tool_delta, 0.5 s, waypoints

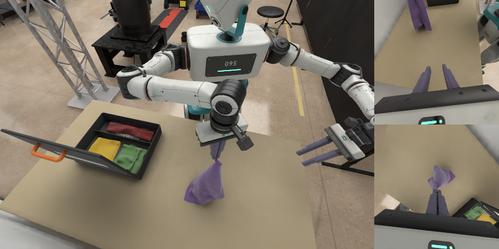R 84 506 262, 0 100 0, -96 0 -28, 3. L 462 637 308, -64 76 -7, -1 8 100, 38. Base. Camera 780, -2 79 61, 100 2 0

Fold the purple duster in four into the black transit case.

R494483459500500466501 L508507497501513497501 B500500500
